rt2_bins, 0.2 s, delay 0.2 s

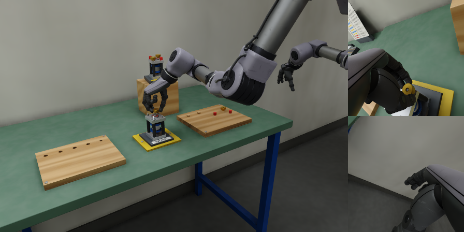R 612 -204 945, 4 -22 -98, 99 -12 7, 96, tips 15 -12 123, 26 105 124, 5 106 125, -16 106 122, -40 102 103. L 458 519 971, -1 0 -100, -46 -89 0, 18, tips 15 -30 124, 22 -62 126, 5 -62 125, -12 -41 59, -27 -38 54. Base. Camera -517 721 1365, 88 -25 -40, -28 -96 -3

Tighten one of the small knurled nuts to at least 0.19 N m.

0 128 128 128 128 128 128 0 128 128 128 128 128 128 128 128 128 128 128 128 128 128 128 128 128 128 128 129 52 248 128 128 128 128 128 128 128 128 128 128 127 127 128 127 127 128 128 128
